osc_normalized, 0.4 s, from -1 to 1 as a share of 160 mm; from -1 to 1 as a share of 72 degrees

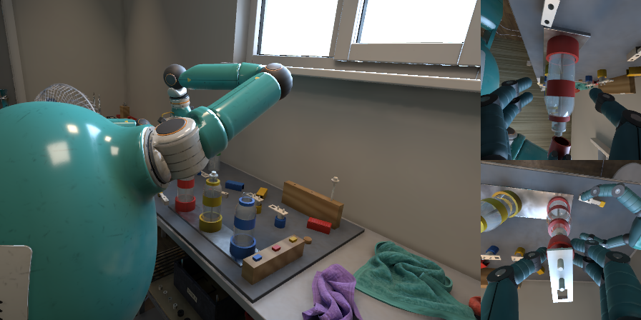R 391 -158 241, 20 -11 -97, 57 82 2, 28, tips 0 -25 145, 12 21 147, -12 19 147. L 425 -102 133, -48 -69 -54, 82 -57 -1, 80, tips 0 49 145, 12 -48 147, -12 -48 147. Base. Camera -514 -393 510, 95 6 -31, 9 -99 8

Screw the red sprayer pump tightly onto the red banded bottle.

[-0.029, 0.014, -0.050, 0.016, 0.011, 0.001, 0.82, 0.000, 0.084, -0.049, 0.000, -0.066, -0.035, 0.000, -0.066, -0.034, 0.000, 0.000, 0.000, 0.000, 0.000, 0.000, -0.27, 0.000, 0.000, 0.000, 0.000, 0.000, 0.000, 0.000, 0.000, 0.000, 0.000, 0.000, 0.000]
